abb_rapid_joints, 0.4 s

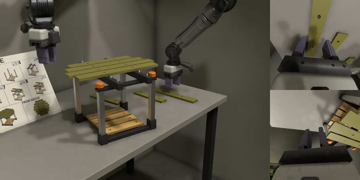R joints 58 8 -86 69 60 -78 -45, 531 11 1060, 1 0 -100, -95 -30 -1, 24. L joints -45 7 -44 76 -38 -44 -24, -143 58 804, 0 0 -100, 100 -2 0, 52. Torso joints 652. Base. Camera 1087 901 1317, -70 -63 -35, -66 75 -1
T_ROB_R: MoveAbsJ [58.1,8.3,-85.8,69.0,60.1,-78.2,-44.7], vmax, fine, tool0;
T_ROB_R: g_MoveTo 24.4;
T_ROB_L: MoveAbsJ [-44.5,7.0,-44.3,76.1,-37.7,-44.4,-24.0], vmax, fine, tool0;
T_ROB_L: g_MoveTo 52.2;
Set_torso [651.9];
Set_base [0.0,0.0,0.0];

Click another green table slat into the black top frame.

T_ROB_L: MoveAbsJ [-41.2,4.7,-43.8,68.1,-39.3,-40.7,-21.4], vmax, fine, tool0;
Set_base [-0.1,0.0,0.0];
